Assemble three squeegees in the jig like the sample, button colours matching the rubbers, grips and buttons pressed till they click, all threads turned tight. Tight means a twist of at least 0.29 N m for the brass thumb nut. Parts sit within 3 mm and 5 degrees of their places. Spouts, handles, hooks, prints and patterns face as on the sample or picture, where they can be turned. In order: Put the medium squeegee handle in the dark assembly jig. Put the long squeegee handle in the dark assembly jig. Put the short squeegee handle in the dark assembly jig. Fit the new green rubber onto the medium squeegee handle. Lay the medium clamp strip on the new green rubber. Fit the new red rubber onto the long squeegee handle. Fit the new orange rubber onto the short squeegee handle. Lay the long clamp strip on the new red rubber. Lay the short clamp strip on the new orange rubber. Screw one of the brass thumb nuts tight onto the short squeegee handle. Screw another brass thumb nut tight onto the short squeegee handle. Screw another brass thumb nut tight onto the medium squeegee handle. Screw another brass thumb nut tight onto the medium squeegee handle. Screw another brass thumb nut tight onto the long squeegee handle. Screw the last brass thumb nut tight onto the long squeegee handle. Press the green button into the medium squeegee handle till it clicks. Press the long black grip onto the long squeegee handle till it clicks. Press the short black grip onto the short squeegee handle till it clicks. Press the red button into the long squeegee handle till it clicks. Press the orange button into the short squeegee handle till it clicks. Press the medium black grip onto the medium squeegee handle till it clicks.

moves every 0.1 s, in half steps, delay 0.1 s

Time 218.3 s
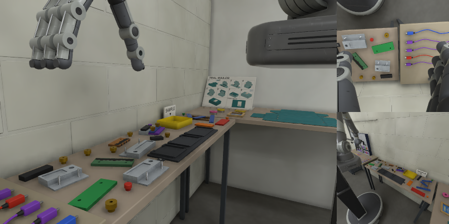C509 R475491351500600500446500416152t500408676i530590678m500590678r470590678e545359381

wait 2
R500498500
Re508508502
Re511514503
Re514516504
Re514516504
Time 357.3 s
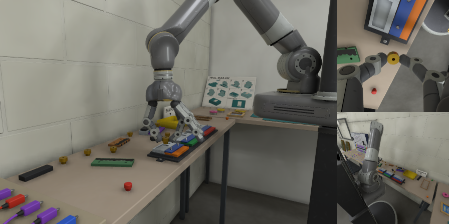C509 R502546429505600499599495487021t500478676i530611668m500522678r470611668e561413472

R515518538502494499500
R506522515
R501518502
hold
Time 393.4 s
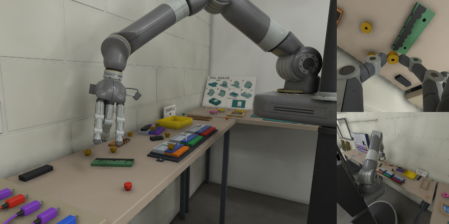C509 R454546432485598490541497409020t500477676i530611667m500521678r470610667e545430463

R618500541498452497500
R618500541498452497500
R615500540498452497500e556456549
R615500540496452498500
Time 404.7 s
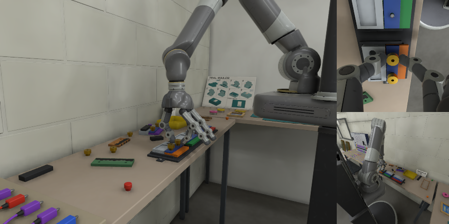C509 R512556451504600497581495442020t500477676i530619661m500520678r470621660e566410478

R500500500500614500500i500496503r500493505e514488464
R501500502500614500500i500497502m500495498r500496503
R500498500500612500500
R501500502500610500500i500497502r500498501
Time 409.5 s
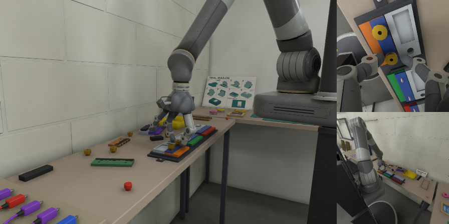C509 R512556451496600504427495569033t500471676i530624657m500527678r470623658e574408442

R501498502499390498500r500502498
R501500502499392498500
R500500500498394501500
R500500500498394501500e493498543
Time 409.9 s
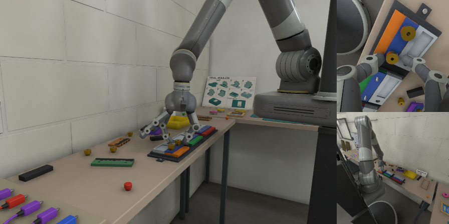C509 R512556451495600500401495490033t500471676i530624657m500527678r470623659e573406453

R501500502499394498500
R500500500499394498500
R498500501500392500500
R501500502500390500500
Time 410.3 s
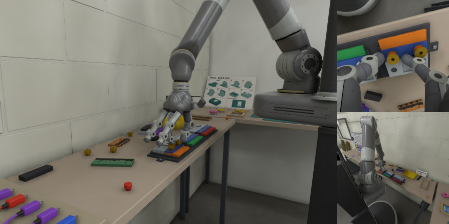C509 R512556451497600496440495420033t500471676i530624657m500527678r470623659e571406463

R500500500500388500500
R498500501500386500500
R500500500500388500500e487510530
R500500500500388500500
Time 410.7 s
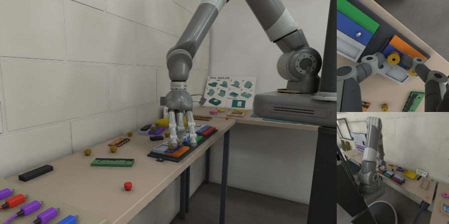C509 R512556451501600495523495403032t500471676i530624657m500527678r470623659e568408472

R499500498500388500500
R500502500499390498500
R500500500499406498500
R500500500500430500500
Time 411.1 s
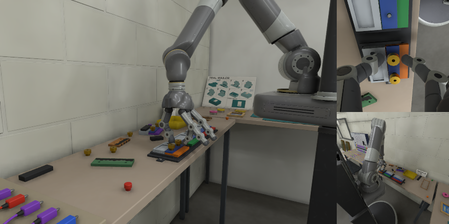C509 R512556451504600497583495445032t500471676i530624657m500527678r470623659e566410479

R500500500501460502500
R502500499500486500500
hold
hold
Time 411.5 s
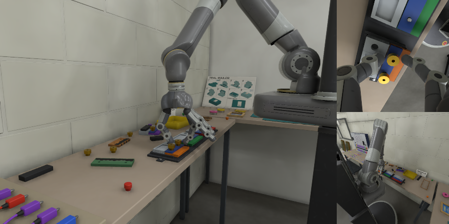C509 R512556451505600499599495487032t500471676i530624657m500527678r470623659e565411482

R500498500500504500500t500501500m500498500r500502498
R500498500500506500500t500505500m500494500
R498500501500510500500e503498489
R498500501500518500500t500505500m500494500e503496489
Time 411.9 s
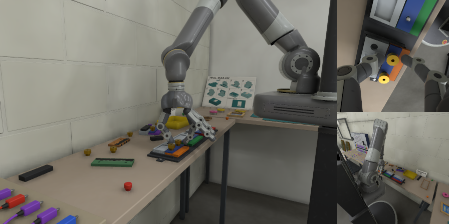C509 R512556451505600499599494486031t500472676i530624657m500526678r470622659e565411482

R500500500500538500500t500505500m500499500
R501500502500558500500t500501499i500499502m500495498r500502498
R501500502500582500500t500501499i500497503m500495498r500499501
R502500499500602500500t500502499i500494505m500493498r500497502
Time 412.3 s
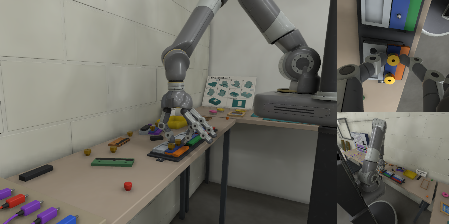C509 R512556451505600498593494464021t500477676i530625657m500522679r470622660e566410479

R500498500500610500500i500493506m500495499r500497502
R500498500500614500500i500492506r500498502
R500500500500612500500i500493506r500494504
R500498500500612500500i500494504e514490455
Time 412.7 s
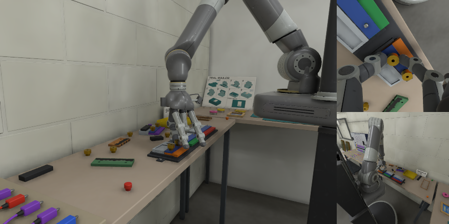C509 R512556451502600495530494405020t500477675i530617663m500520678r470618662e568408473

R500498500500612500500i500496503r500496503
R498500501502612499500i500499500r500497502
R498500501502608499500i500499501
R498498501501606502500
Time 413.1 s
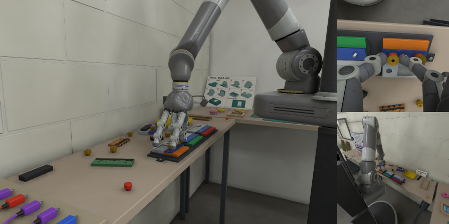C509 R512556451498600495447495415020t500477675i530612667m500521678r470613666e570406464

R499498503501608502500
R499500503500608500500
R501500502500608500500i500501499
R501500502500610500500
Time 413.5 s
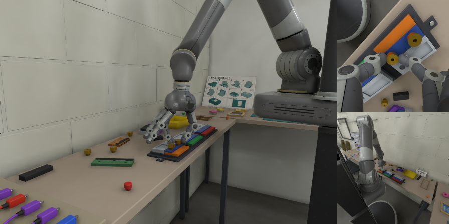C509 R512556451495600499402495482020t500477676i530611668m500520678r470611668e572406455

R500500500500612500500
R500500500502612499500i500499500e506512439
R500500500502610499500
R500500500500610500500
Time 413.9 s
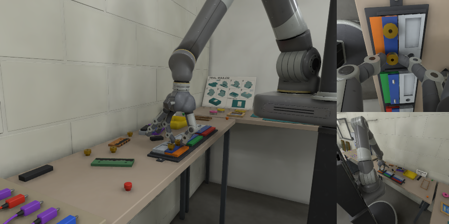C509 R512556451496600503423495563020t500476676i530611667m500520678r470611668e574408443

R500500500500612500500
R500500500500612500500
R500500500503612501500e505526440
R500498500503612501500
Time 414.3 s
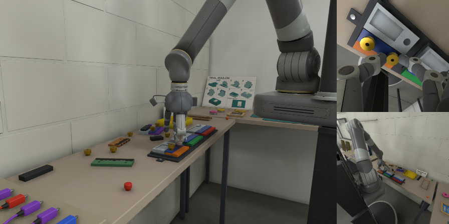C509 R512556451500600505498495600020t500476676i530610668m500520678r470611668e574412432

R500500500500612500500
R501500502500612500500
R501500502500612500500
R500500500500612500500e501538449
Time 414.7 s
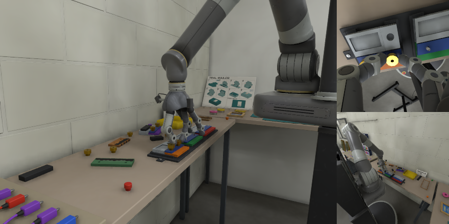C509 R512556451504600503575495566020t500476676i530610667m500520678r470611668e575418420

R500500500500612500500
R500500500500608500500
R501500497500590500500
R500500500500566500500
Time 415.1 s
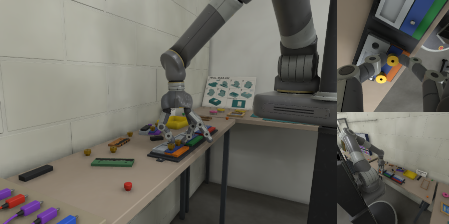C509 R512556452505600500600495497020t500477675i530610667m500521678r470611668e575427409

R500500500500538500500
hold
hold
R500500500500496500500m500496499
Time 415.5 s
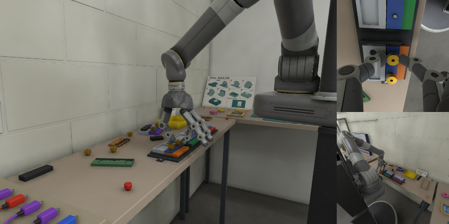C509 R512556451505600498589495455020t500477675i530610667m500521678r470611668e575430405

R500500500500490500500t500501500m500498500
R500500500500472500500t500499500m500501500
R500500500500450500500t500498500m500502500
R500500500500422500500t500497500m500503500
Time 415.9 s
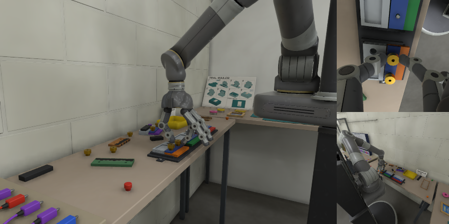C509 R512556451505600498594495465021t500477676i530610667m500521679r470611668e575429407

R500500500500398500500t500495500m500504500
R500500500500390500500t500497500i500503498m500504500r500503498
R501500502500388500500t500498500i500509494r500508494
R503500501500388500500t500499500i500510493r500511492
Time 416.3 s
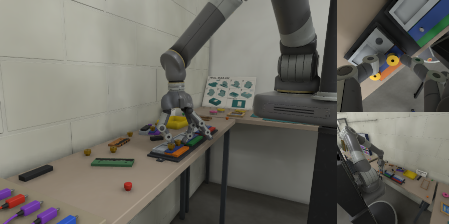C509 R512556451505600502593495535029t500473676i530611667m500525679r470611667e575422415

R502498499500390500500i500509493r500510493
R500498500500390500500t500499500i500506495r500506495
R500500500500392500500
R501500502500414500500i500503498r500503497
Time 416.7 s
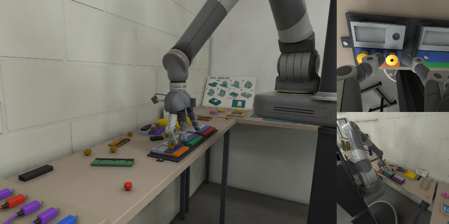C509 R512556451502600505533495594031t500472676i530622659m500527679r470623659e575414426

R501500502500438500500
R502500499500462500500
R502500499500478500500
Ri500501499
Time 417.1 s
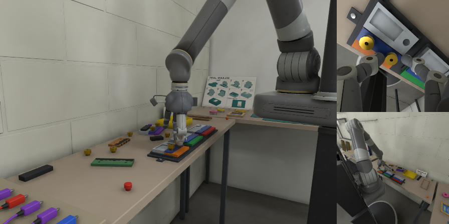C509 R512556451499600505485495599032t500472676i530624657m500527679r470622660e575411433

hold
hold
R502500499500498500500i500502498
R501500497500494500500
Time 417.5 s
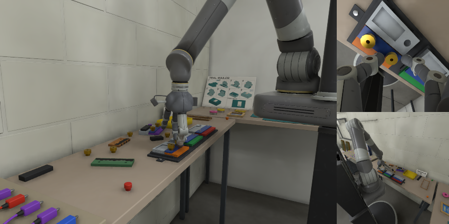C509 R512556451498600505478495597032t500471676i530623658m500527679r470622659e575410434

hold
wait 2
Rt500508500i500502498m500490499r500502498
Rt500502499m500494498
Rt500511496i500499500m500481493r500499500
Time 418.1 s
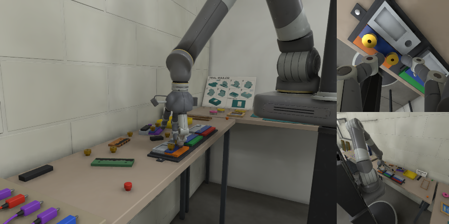C509 R512556451498600505476495597029t500473676i530623659m500525679r470622659e575410434

Rt500503499i500502498m500495498r500503497
Rt500513496i500501499m500481493r500501499
R502498499t500523491i500499501m500467484r500499500
Rt500528488i500495504m500460478r500495504
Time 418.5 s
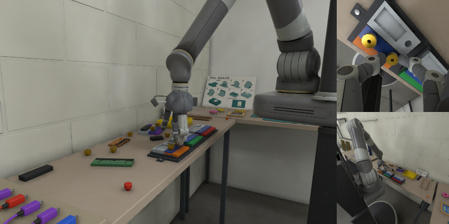C509 R512556451498600505476495597020t500476675i530619662m500519677r470619662e575410434

Ri500493505r500494504
Ri500493505r500496503
Ri500493505r500498502
Ri500492505
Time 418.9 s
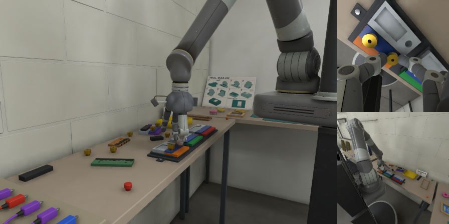C509 R512556451498600505476495597018t500478675i530612667m500519677r470609670e575410434

hold
Rr500498501
Ri500496502r500496502
hold
R501496502i500496502r500495503
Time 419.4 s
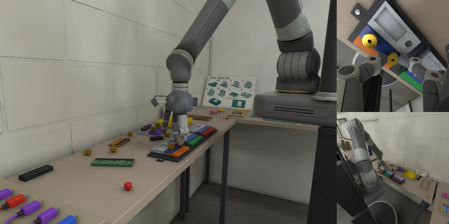C509 R512556451498600505476495597018t500478675i530603673m500519677r470606671e575410434

Ri500496502r500495503
hold
Ri500497501
hold
R502498499500502500500i500497501
R502498499500508500500
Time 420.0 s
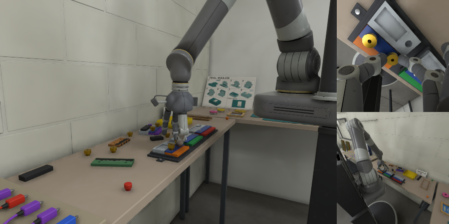C509 R512556451498600505476495597018t500478675i530597675m500519677r470601674e575410434

R502498499500516500500
R502498499500530500500
R502498499500544500500
R500498500500556500500e503514468
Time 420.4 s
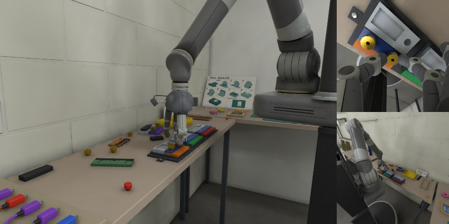C509 R513556451499600505489494599018t500478675i530596676m500519677r470600674e575411432

R500498500500564500500
R500498500500554500500
R500498500500538500500
R500498500500526500500
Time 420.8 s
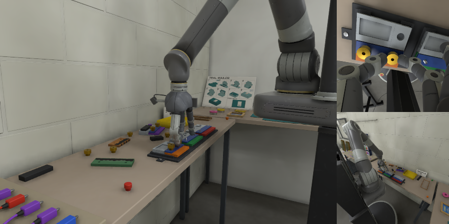C509 R513556451502600505531494595017t500478675i530596676m500518677r470600674e575414426

R500498500500516500500
R500498500500508500500
hold
hold
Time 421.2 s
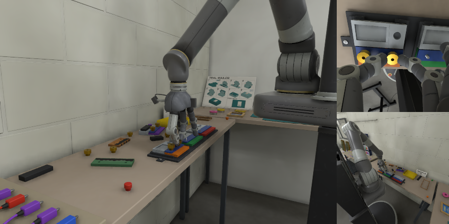C509 R513556451502600505543494590016t500478675i530596676m500518677r470600674e575415424

R501498502500508500500
R501498502500518500500
R500498500500530500500
R500498500500544500500
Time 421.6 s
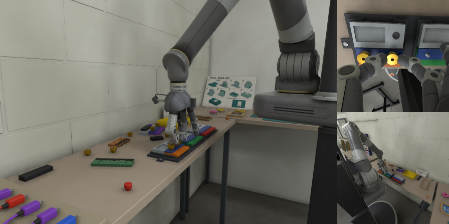C509 R513556451503600505547494588016t500478675i530596676m500518677r470600674e575416423

R501498502498556501500
R501498502500564500500
R501498502500568500500
R500500500500568500500
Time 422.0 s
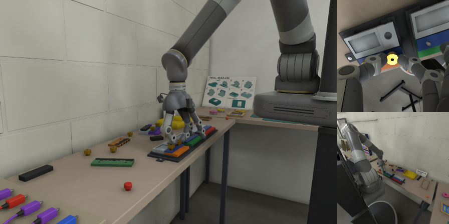C509 R513556451504600503575495566016t500478675i530596676m500517677r470600674e575419419

R501498502500554500500
R501498502500538500500
R501498502500526500500i500499500m500462480
R501498502500518500500e503510485
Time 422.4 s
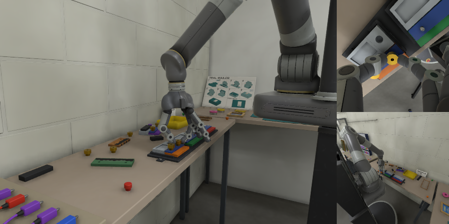C509 R513556451505600501597495525016t500478675i530596676m500518677r470600674e575422414

hold
hold
R501498502500518500500
R501498502500532500500
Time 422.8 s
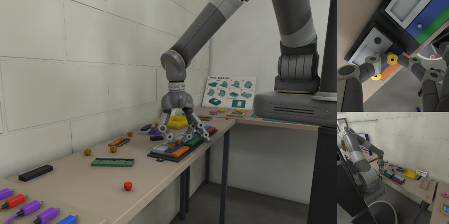C509 R513556451505600501598495519016t500478675i530594676m500518677r470600674e575424412

R501498502500536500500
R501498502500534500500
R501498502500522500500
hold
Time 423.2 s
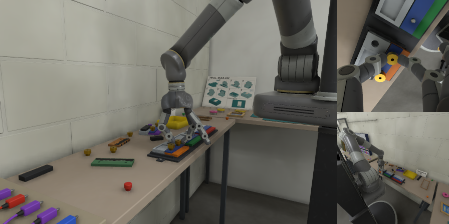C509 R513556451505600499600495496017t500478675i530595676m500518677r470600674e575426410

hold
Rt500520491m500470485
Rt500507497m500489496
Rt500499500m500501500
Rt500498500m500502500
Rt500497500m500503500
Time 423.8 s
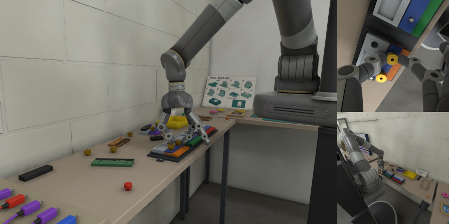C509 R513556451505600499600495494019t500477675i530595676m500519677r470600674e575426410

R502500499t500497500m500503500
Ri500502499m500503500r500502499
hold
Ri500508496m500502500r500507496
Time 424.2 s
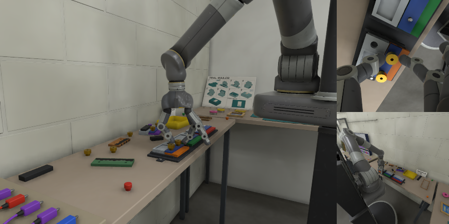C509 R513556451505600499600495492026t500473675i530595676m500523678r470601674e575426409

Ri500515492m500502500r500513492
Rt500499500i500517490r500513491
Ri500518488m500502500r500510493
Rt500499501i500515490r500505496
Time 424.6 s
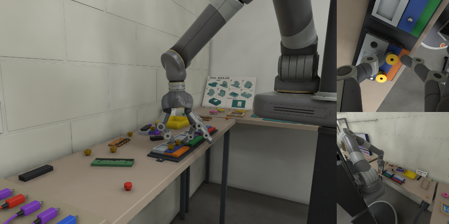C509 R513556451505600499600495492029t500473675i530608669m500525678r470613667e575426409

Ri500510492r500506495
Ri500505496r500505496
Rr500505496
R500500500i500502499r500505496
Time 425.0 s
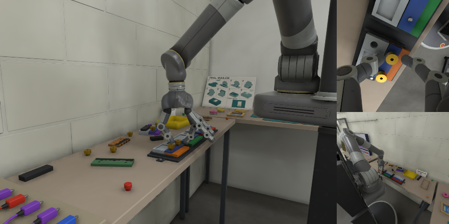C509 R513556451505600499600495492032t500472676i530623658m500526678r470616664e575426409

Rr500505496
Rr500505496
hold
Ri500501499
